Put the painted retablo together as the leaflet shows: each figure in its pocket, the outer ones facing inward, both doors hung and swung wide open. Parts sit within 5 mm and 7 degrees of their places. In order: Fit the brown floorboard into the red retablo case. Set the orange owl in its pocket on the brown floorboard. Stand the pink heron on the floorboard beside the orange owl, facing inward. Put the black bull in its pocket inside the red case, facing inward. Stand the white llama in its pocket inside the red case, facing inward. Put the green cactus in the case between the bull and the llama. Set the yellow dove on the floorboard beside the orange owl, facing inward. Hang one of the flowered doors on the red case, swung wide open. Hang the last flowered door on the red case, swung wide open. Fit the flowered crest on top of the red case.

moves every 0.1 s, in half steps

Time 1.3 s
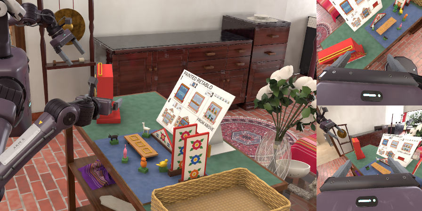C522 R456629574519516597598502481110e387656471 L413623681561579498470521407110e296593686

R497498500 L497498500
R497496500 L497496500
R498486499e500488500 L497486500e500488500
R498474499e497474500 L498474499e500474500
R497462500e499464502 L498464499e500464500
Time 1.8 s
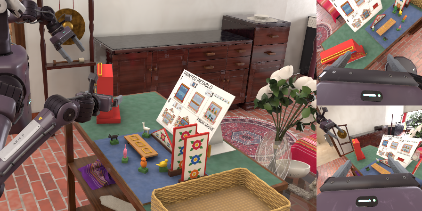C522 R456624574519516597598502481110e388653471 L413619681561579498470521407110e297590686

R497454500e503458500 L496456499e500458500
R497446500e506454499 L497444500e501454498
R498450499e504456498 L497450500e501456498
R498462499e498460499 L498462499e500462500
R497464500e497464500 L498464499e500464500
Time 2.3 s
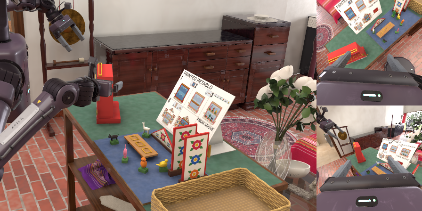C522 R456612574519517597598502481110e388641470 L413606681561579498470521407110e297578686

R496462499e499464502 L497462500e499464502
R496460499e499462502 L497460500e500462500
R497462500e500462500 L497462500e500462500
R497462500e500462500 L497462500e500462500
R498460499e500462500 L498462499e500462500
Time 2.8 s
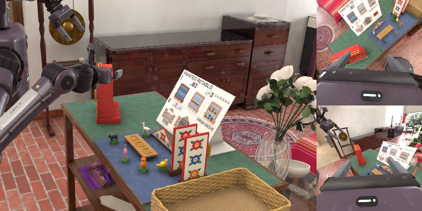C522 R456601574519516597598502481110e388631470 L413596681561579498470521407110e297567686

R498460499e500462500 L497462498e500462500
R497462500e499462502 L496462499e499464502
R497460500e499460502 L497460500e499462502
R497458500e500458500 L497460500e500458500
R498460499e497458500 L497462500e500458500
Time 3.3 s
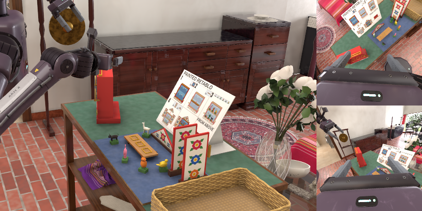C522 R456590574519516597598502481110e388620470 L413585681561579498470521407110e297556686

R498470499e492462501 L498468499e499462502
R497480500e494474501 L498480499e499476502
hold
L497496500
hold
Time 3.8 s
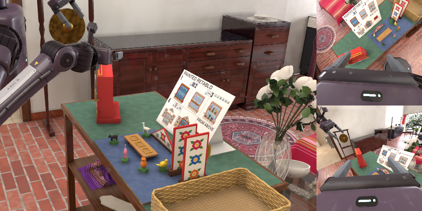C522 R456587574519516597598502481110e387614471 L413582681561580498470521407110e297551686

hold
hold
B502500504
B507500515
B513499530
B519499544
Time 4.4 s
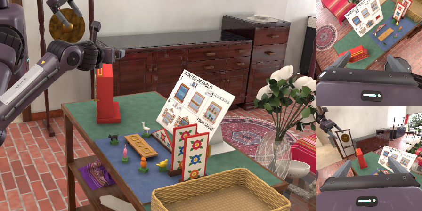C522 R458586580514516598599502485110e396614473 L410581684561579501474521406110e295551684

B524500555
B527500564
R500500503 B529500569
B530500570
B529500568
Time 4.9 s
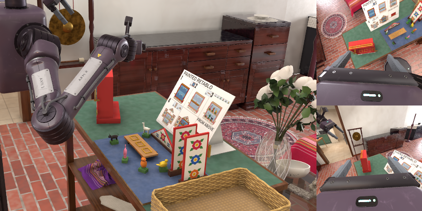C522 R472587611490516598599502510110e436614492 L400581701559580516498521402110e287551672

B526500562
B523500554
B518499542
B512499528
B506500514
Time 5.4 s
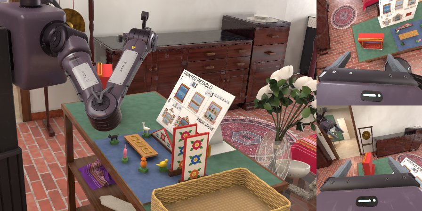C522 R476587636472517595596502528110e463615513 L389582712555580526516521403110e283551662

L495498494
hold
hold
hold
hold
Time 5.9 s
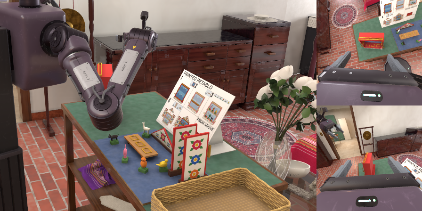C522 R476587637471516594596502529110e464614513 L388581711555579527517521404110e283551661

hold
L499500502
L502500507498498496500
L509500514498496493500e499510529
L515504523497494490500e499516542
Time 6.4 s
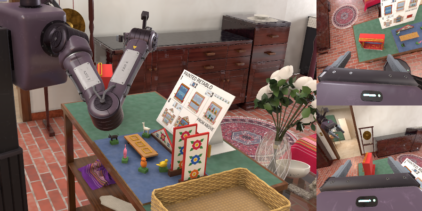C522 R476587637471516594596502529110e464614513 L390582713556578526519519404110e284552665

L521510533494492488500e502520551
L526514536492490487500e507526562
L529522541492488487500e512530568
L535530543491486489500e516532576
L538538543488484489500e525538580
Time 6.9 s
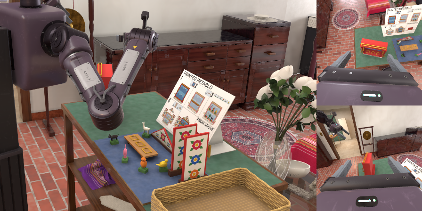C522 R476587637471516594596502529110e464614513 L398587724562574526530509405110e287559682

L542548541489484492500e533540581
L546560536489484495500e540546581
L548570530490484497500e545550577
L550574524490486500500e555552575
L549578514492488504500
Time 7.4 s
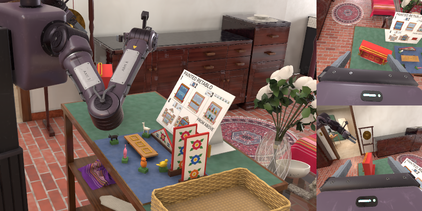C522 R476587637471517594596502529110e464615513 L411605734562574527543496410110e298572704

L549578504492488507500
L545578496494490508500
L541572491499494509500e561544545
L538564486501496508500
L532554484501496508500
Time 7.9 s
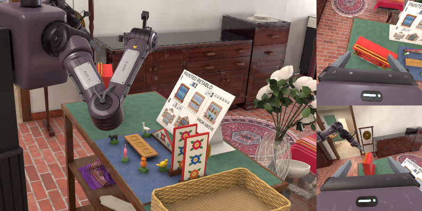C522 R476587637471516594596502529110e464615513 L424626734554580528550497414110e315584718

L526548482500498507500
L519538484501500506500
L514524488502500504500
L507512490
L501504496
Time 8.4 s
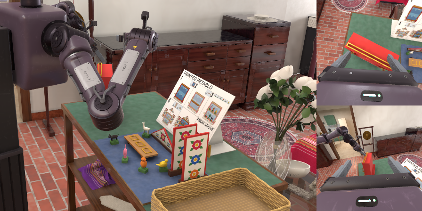C522 R476587637471516594596502529110e464615513 L430635730549582529551500414110e324590721

L498500499
L498498499
hold
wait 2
L497498498
hold
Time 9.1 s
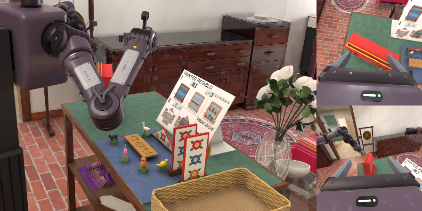C522 R476587637471516594596502529110e464615513 L430635730549582529551500414110e324590721

L497496498
hold
hold
hold
R503514492496504499460 L505500486500500500460
R513532485490508500460 L514502468500500500460e525502510
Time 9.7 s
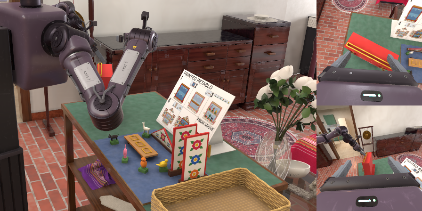C522 R477588637472518594596502528110e463615513 L430635729549582529551499414110e325591721

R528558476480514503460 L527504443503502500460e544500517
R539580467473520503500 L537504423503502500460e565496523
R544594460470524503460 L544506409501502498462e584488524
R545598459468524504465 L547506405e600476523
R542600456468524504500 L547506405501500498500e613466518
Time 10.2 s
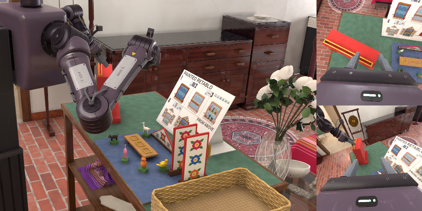C522 R487610628489540591599510508060e456615509 L441637708551581529550500413054e344588727

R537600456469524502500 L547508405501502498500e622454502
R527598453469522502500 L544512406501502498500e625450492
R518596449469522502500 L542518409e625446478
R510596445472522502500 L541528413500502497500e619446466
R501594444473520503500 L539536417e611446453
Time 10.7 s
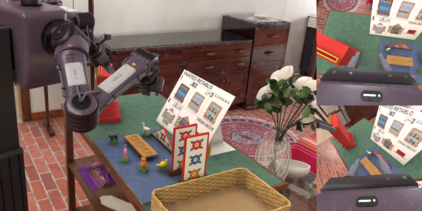C522 R495638614506564577598511483054e446613505 L454642683553580530549500413054e379574723

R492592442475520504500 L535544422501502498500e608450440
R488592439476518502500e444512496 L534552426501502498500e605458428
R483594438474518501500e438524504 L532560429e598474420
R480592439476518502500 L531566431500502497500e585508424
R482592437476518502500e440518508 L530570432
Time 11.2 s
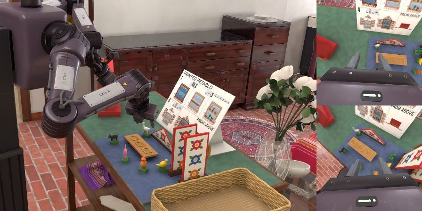C522 R492665598516580558593508464054e430617505 L464658663554578530548501412054e407566703

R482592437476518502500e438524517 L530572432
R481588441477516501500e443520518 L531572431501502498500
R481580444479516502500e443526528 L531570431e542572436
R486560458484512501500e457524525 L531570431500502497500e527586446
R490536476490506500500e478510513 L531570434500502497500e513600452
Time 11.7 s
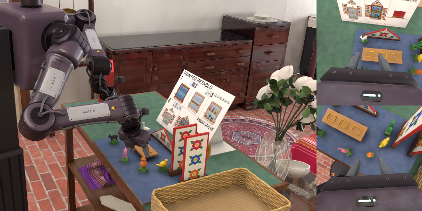C522 R488688582521590539586501450054e414623510 L474678644556578530547500412054e420585685

R494516488494504501500 L529568437501502498500e501604458
R497504498 L527562443501502498500e492594460
L519546457e490570470
L510526473e490544483
L502510487e494520495
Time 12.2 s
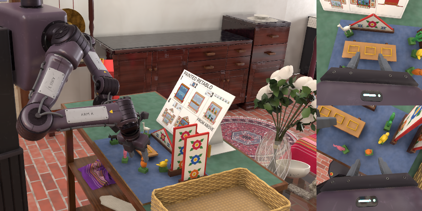C522 R488690581522591536585500448054e412624511 L481693630556577530546501411054e419606675

L498502499
R497498500
hold
hold
hold
R496498499
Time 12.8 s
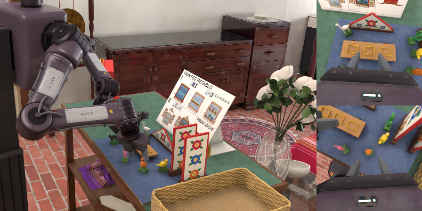C522 R488690581522591536585500448054e412624511 L481693630557577530546501411054e418607675

R494496501 L496498502
hold
R497498500
hold
hold
R500504503
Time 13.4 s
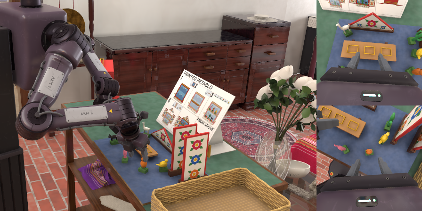C522 R488690581522591536585500448054e412623511 L481693630557577530546501411054e418607676

R502514507
R505526511
R508538516 L497502500
R510546520 L506512505e497508500
R511548523500498497500 L519522509e493516502
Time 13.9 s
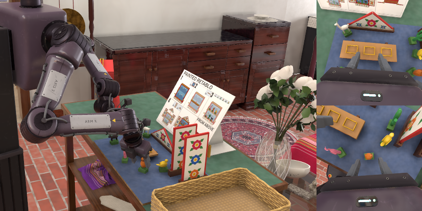C522 R490700585521591536586500448054e415628514 L482695631557577530546501411054e418608676

R509540519 L523528512e492518501
R505530514500500500500 L521528513e492518501
R503520510 L513520509e493514502
R502510504 L505510504e496508502
R499502502 L502502501e497504500
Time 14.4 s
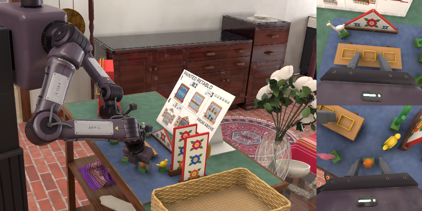C522 R492707588522591536586500449054e417632517 L487701633557577530546501411054e416612676

hold
hold
R497498500500500500460 L497500500498500499460
R497498500500500500460 L497500500500500500460
R498498499500500500460 L497500500500500500460
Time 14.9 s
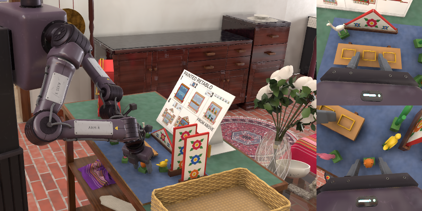C522 R492707588521591536586500449054e417631517 L487701633557577530546500411053e416612676

hold
L497500500500502500460
R499498502500500500460 L498500499500502500490
L497500500500500500490
R497500500 L497500500500500500490
L497498500
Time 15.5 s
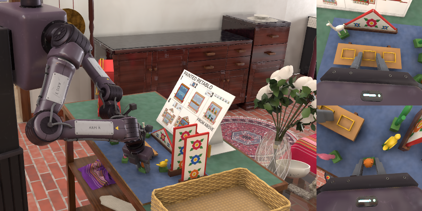C522 R492707588521591536586500449033e417632517 L487701633557577529546500411041e416612676

L497488500
R496496499 L497474500e492508511
R496486499 L490456507e483512527
R498472503 L474444516
R494458518500502497500 L450442531
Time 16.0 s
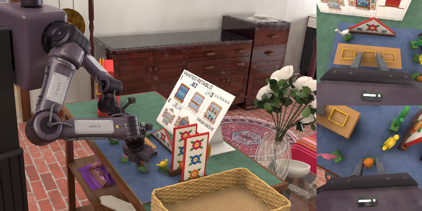C522 R492704588521591537586501449033e417631516 L485693634557577529545500411041e412614682

R490452537498506499500e507512510 L430448545500500500500
R484458565500512500500e513528527 L419452553
R482466586500514500500e519538539 L418454554
R483472584500514500500e519538541 L430460548502502501500e454508546
R485476571500512500500e517534542 L439468540e470494535
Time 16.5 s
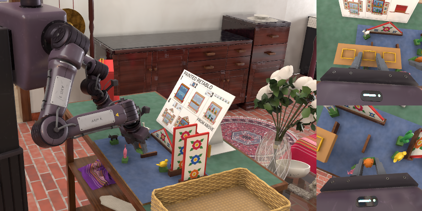C522 R489694604525591534581500441033e421638523 L466680646557577528544499410041e399616699

R484478565503510500500e513534544 L441470536e501448536
R482478576503512500500e515536551 L434472546500500500500e509410546
R481478590500516500500e529534556 L425474559502500501500e489398556
R480480599500516500500e553526549 L420482568502502501500e456410564
R476488597500516500500e573518539 L424492571500504500500e418426571
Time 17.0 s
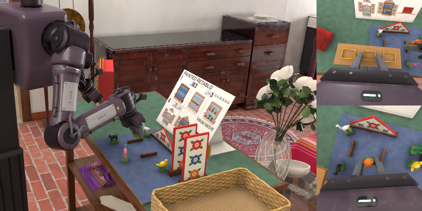C522 R485688629529591531571500430033e428646536 L447672662558577527542500409041e394596713

R480498582501514498500 L434504560499504502500e399436567
R484502570501512498500 L445508552499504502500e416418547
R485506561502510501500 L454508546500504500500
R489508549502508501500 L464508538500504500500
R491508540500506500500 L474508533e458448507
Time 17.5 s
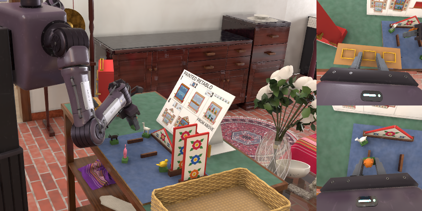C522 R480689648533591527563500422033e446649546 L432675677559577525539500408041e376574724

R491508536500506500500 L477510528498504499500e405512525
R490508537500506500500e515504521 L475512531e361552525
R487510545501506498500e527502542 L469510539e360552509
R481518563501510498500e546498569 L458514558501504498500e351538490
R485524581500514500500e537498592 L453520572501508498500e341524473
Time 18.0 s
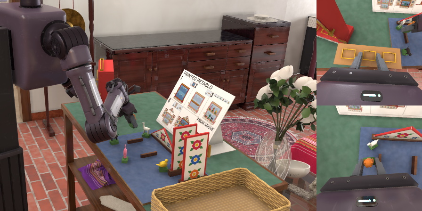C522 R478693662536590524557500418033e456648558 L424678688559577523537500407041e341582727

R481530590500516503500e522496603 L453518585501510498500e349512456
R481530587502514501500e514492599 L454510587501508498500e369506446
R486536564503510500500e506492574 L458504591500508500500e395502443
R490540537503506500500e500494547 L464496593502510501500e425498453
R497534515502502501500e501496526 L470490595502510501500
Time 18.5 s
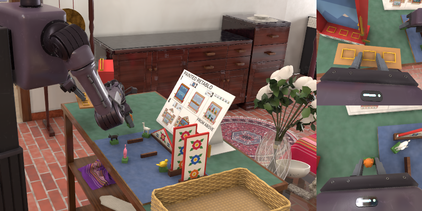C522 R474703682538590520547500412033e459647580 L412681713562577518528500404041e308583713

R502526501e502498511 L475484598500508500500
Re499500504 L480480602500510500500
R500502497 L481480600502510501500
L486480594502508501500
L496482584500508500500
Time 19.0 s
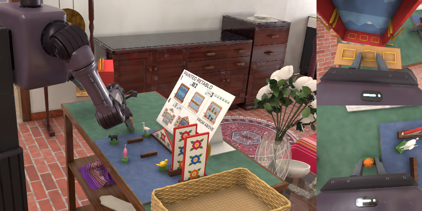C522 R474706682537591520547500412033e460646581 L407677741563577513519500402041e303582709

L518486557500506500500
L536492532
L539496511
L529496501
L514496498
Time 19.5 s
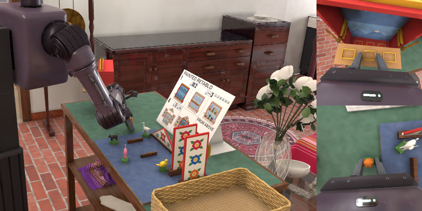C522 R474706682537591520547500412033e460646581 L414675751563577511517500401041e311582715

hold
hold
hold
hold
hold
L501498496
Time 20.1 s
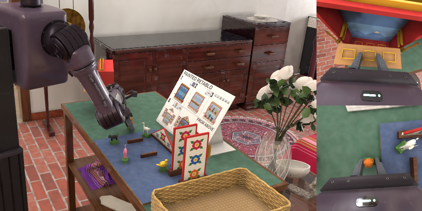C522 R474706682537591520547500412033e460646581 L415675751563577511517500401041e312582716

R501500496 L502498494
hold
hold
hold
L507496498501502498500
L512496497
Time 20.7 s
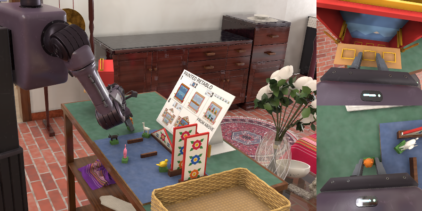C522 R474706682537591520547500412033e460646581 L415675750564576511516500401041e312582716

L515496496500500497500
L518496496
L520496497
L522496501501502498500
L528496503501506498500e526510512
